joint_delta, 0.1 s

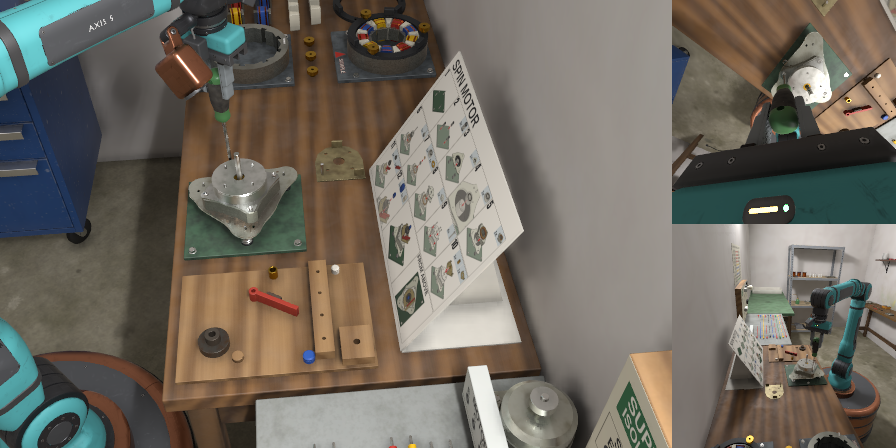R joints -21 -10 101 0 88 170, 520 181 1041, 1 0 -100, 52 -85 0, 31. Camera 233 -841 1801, 30 62 -73, 89 -46 -1

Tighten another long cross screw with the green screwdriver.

R500500500499500501491
